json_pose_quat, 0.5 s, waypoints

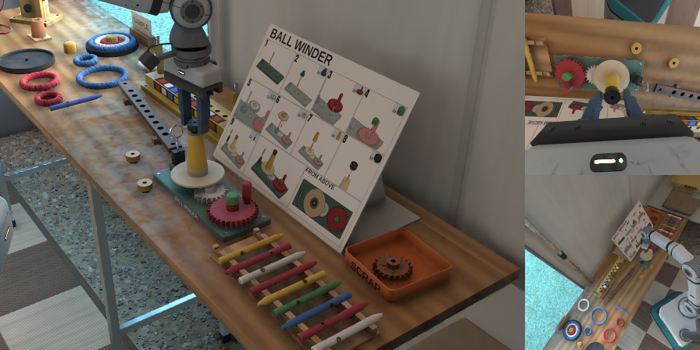R 568 44 152, -1 1 -100, -59 81 1, 39. Base. Camera 536 -1147 745, 11 85 -51, 99 -13 0
{"arm": {"position": [0.568, 0.044, 0.152], "rotation": [0.004, 0.309, -0.951, -0.006], "gripper": 0.039}, "base": [0.000, 0.000, 0.000]}

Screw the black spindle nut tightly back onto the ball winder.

{"arm": {"rotation": [0.002, 0.762, -0.648, -0.007]}}
